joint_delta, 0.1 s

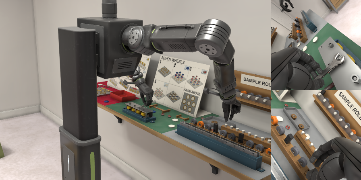R joints -20 101 -21 119 42 -17 49, 401 -379 151, 0 0 -100, 96 29 0, 16, tips 12 25 104, 20 54 105, 5 54 106, -8 33 55, -18 33 50. L joints 73 59 -117 106 -70 21 113, 402 181 67, 10 -4 -99, -7 100 -5, 6, tips 13 -30 104, 20 -49 104, 5 -48 105, -8 -35 47, -17 -32 45. Torso joints 825. Base. Camera -705 -1219 640, 57 78 -27, 81 -59 1

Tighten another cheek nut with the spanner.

R498500502499501500499501t500500500i500500500m500500500r500500500l500500500 L497499508489511503495494t501487495i499505498m500507497r500501500l501500500 B500500500
